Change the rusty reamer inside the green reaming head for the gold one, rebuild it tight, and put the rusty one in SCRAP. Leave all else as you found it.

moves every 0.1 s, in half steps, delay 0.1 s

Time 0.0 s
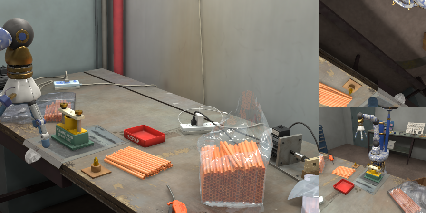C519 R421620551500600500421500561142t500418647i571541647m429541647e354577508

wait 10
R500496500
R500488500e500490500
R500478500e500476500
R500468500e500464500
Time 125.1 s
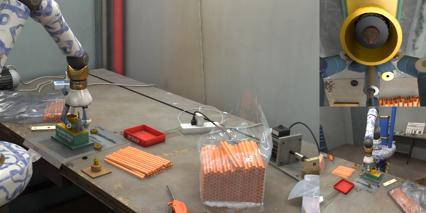C519 R436662673500600500598500519012t500485633i511506633m488507633e408545621

R500494500t500506496i491496493
R500482500
R500468500i492496495
R500454500
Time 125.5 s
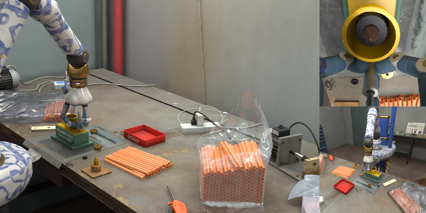C519 R436660673500600500598500519010t500485631i510505632m488507632e407544620

R500444500
R500440500
R500444500
R502450501
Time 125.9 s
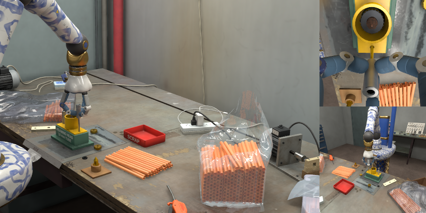C519 R436649673500600500598500519010t500485631i511505632m488507632e404540616

R502464501
hold
hold
hold
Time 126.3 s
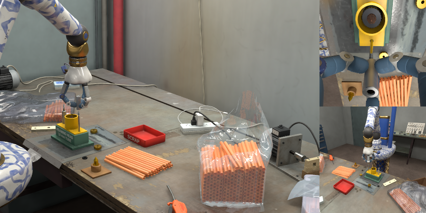C519 R436643673500600500598500519010t500485631i511505632m488507632e403538613

R510500482500518500500
R525504463500538500500
R540520443500560500500
R550540430500574500500
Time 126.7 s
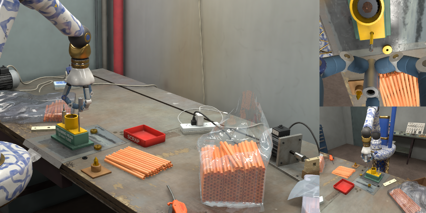C519 R440644668500600500600500501010t500485631i511505632m488507632e403537611

R550558426500576500500
R545570432500570500500
R532584451498550499500
R520594469498530499500
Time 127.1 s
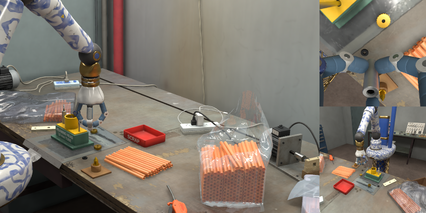C519 R450657653499600500587501451010t500485631i511505632m488507632e407538611

R510590487501514498500
R502576496
R498550499
R498530499
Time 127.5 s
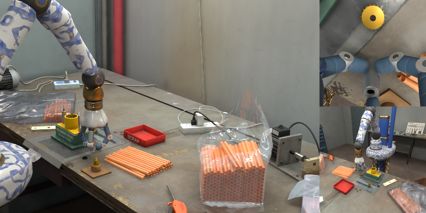C519 R452674651499600500582500443010t500485631i511505632m488507632e414546619

hold
R500504500i492497495m508495494
hold
hold
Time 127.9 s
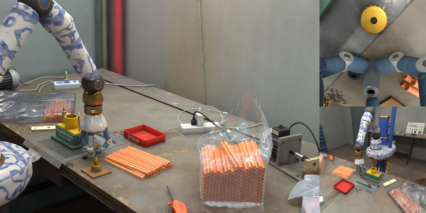C519 R451677651500600500582500443010t500485631i511505632m488507632e416548620

hold
R500500500
R500502500
hold
R500500500
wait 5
Rt500505498m507495495
Rt500502499i496498498m504497498
Rt500499500i499500500m501500500
R500498500i501501500m499501500
Rt500498500i502501500m499501500
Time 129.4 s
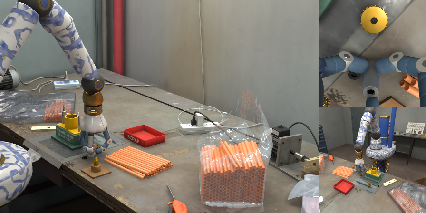C519 R452677651500600500582500443011t500485632i511506632m488507632e416548620

R500500500t500498499m498501499
Rt500497500i503502500m497502500
Rt500495500i506504500m495503500
Rt500496501i506504500
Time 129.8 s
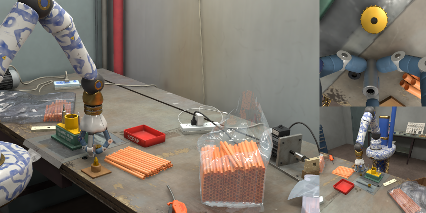C519 R451677651500600500582500443016t500482631i513507632m486508632e416548620

Rm497502501
hold
R500486500
R500466500
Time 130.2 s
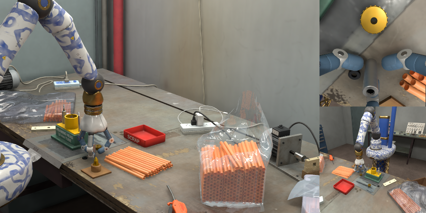C519 R451677651500600500582500443027t500478632i519511632m482511632e416548620

R499438502500498500500
R498414505500494500500
R488404517500480500500
R478404530499462502500
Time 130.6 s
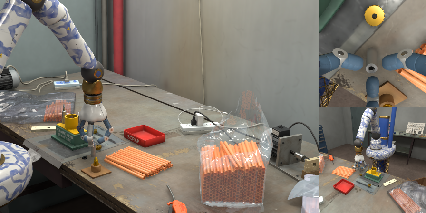C519 R451665651500600501583500445027t500478632i519511632m482511633e411542615

R465416544497442501500
R455430559498424499500
R445450570500410500500
R440464576499402502500
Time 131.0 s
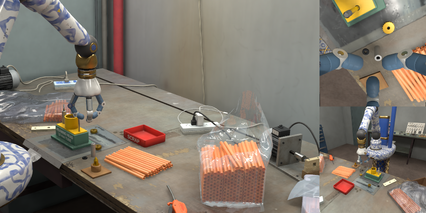C519 R444647660501600500598499481027t500478632i519511632m482511633e403536610

R439476580499396502500
R436482581499394502500
R436488581502394501500
R437492579502396501500
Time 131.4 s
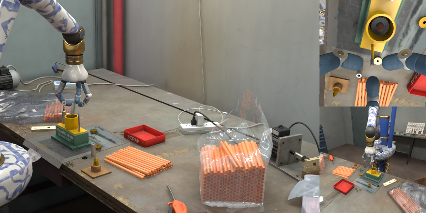C519 R432641676500600499585500553027t500478632i519511632m482511633e402538613

R447504566502412501500
R462520547499438502500
R480522526500466500500
R492512509502486501500
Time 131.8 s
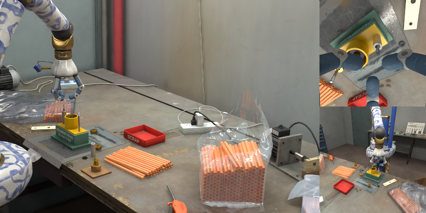C519 R421642690501600499538500593027t500478632i519511632m482511633e403542621

R499500502
hold
hold
hold
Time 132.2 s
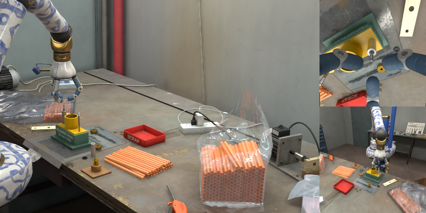C519 R420643692500600500532500595027t500478632i519511632m482511633e404543622

R501524498500502500500
R500550500
R500572500
R501578498
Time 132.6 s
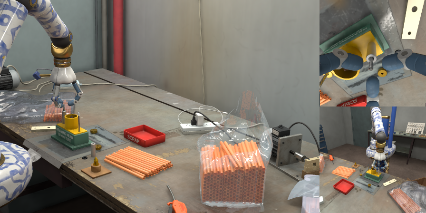C519 R420650692500600500532500595027t500478632i519511632m482511633e404545623

R501566498
R498544499
R498520499
hold
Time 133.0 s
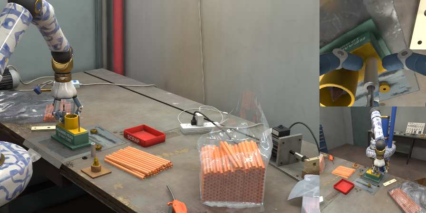C519 R420662692500600500533500595027t500478632i519511632m482511633e407550629

R500500500
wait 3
Rt500505500i496498500m504497500
hold
Rt500505500i496498500m505497500
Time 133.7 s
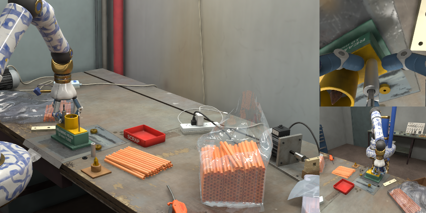C519 R420663692500600500532500595023t500481632i517510632m483510633e407550629

Rt500504500i496498500m505498500
Rt500503500i496498500m505498500
Rt500504500i496498500m505497499
Rt500498500i496497500m500500499
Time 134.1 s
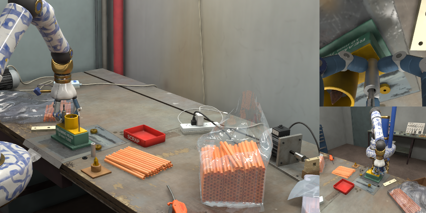C519 R420663691500600500533500595013t500485633i513508632m488507633e407550629

Rt500500499i500499500m501499499
R500500500t500503498i497498498m505497497
Rt500506497i495497496m508495495
R500494500
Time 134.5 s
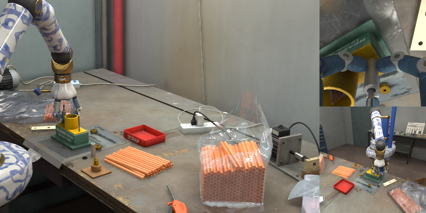C519 R420663692500600500532500595012t500485632i512506633m488507633e407550629

R500482500i494497496
R500466500
R500452500
R500444500
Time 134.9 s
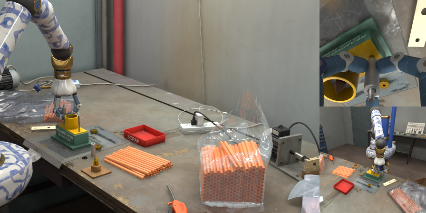C519 R420658691500600500532500595011t500485632i511506632m489506633e406549627

R500442500
R500444500t500505497i493496495m508496495
R500450500t500506496i493496494m509495494
R500464500i492495494
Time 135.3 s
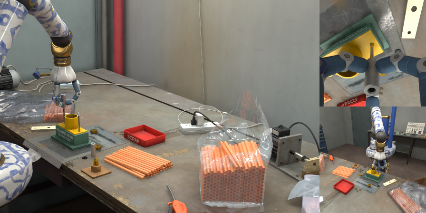C519 R420646691500600500532500595010t500485632i511506632m489506633e404544623

R500484500
hold
Rt500505497i494496495m507496495
Rt500504498i495497496m506497496
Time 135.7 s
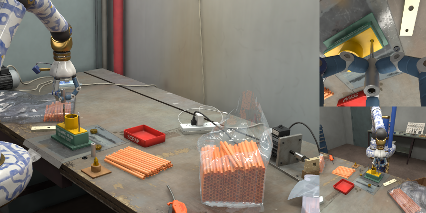C519 R420643691500600500532500595010t500486632i511506632m489506632e403543621

hold
hold
R489496500500494500500
R478494501500484500500
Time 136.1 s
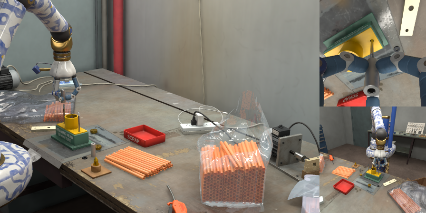C519 R420643691500600500532500595010t500486632i511506632m489506633e403543621

R465502500500474500500
R457514499500466500500
R451522498500462500500
R448530499500462500500
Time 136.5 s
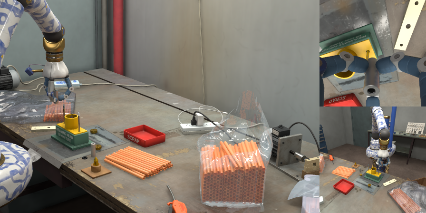C519 R412644691500600500512500599010t500486632i511506632m489506633e402542621

R450546500500462500500
R452562499499464502500
R468584499500474500500
R481598498500486500500t500505497i494496496m507496496
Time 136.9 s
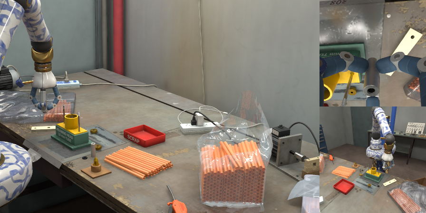C519 R402655691500600500486500599010t500486632i511506632m489506633e401545625

R492596499i493496495m507495495
R496582498t500506496i492495494m508495494
R498556499502500501500
R500532500
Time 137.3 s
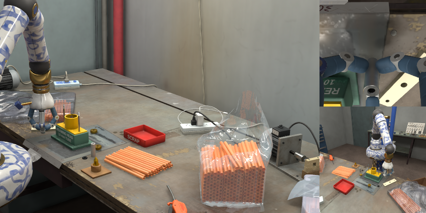C519 R400674691500600499482501598010t500486632i511506632m489506632e402553634

Rt500505498i493496496m507496496
R501502498t500504498i495497497m506497497
R500500500
hold
